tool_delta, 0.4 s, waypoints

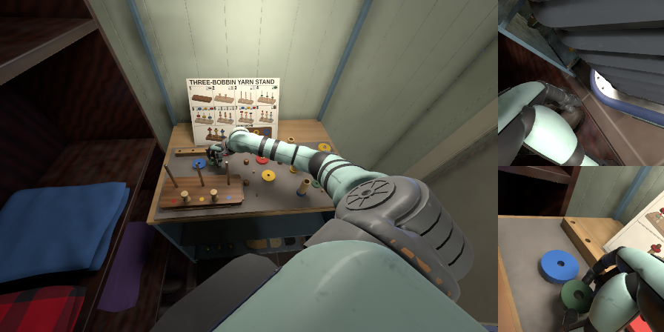R -137 567 475, -28 93 -24, -65 0 76, 21, tips 13 16 91, 14 61 92, 5 36 56. L -211 968 -209, 4 96 -28, 13 -28 -95, 81, tips 13 10 103, 18 -89 104, 3 -90 105. Base. Head -36 48. Camera 1434, 3 77 63, 100 -4 0

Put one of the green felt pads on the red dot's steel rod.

R563494438496500510486t500505499i501493498m500501498 L500500500t500500500 B500500500
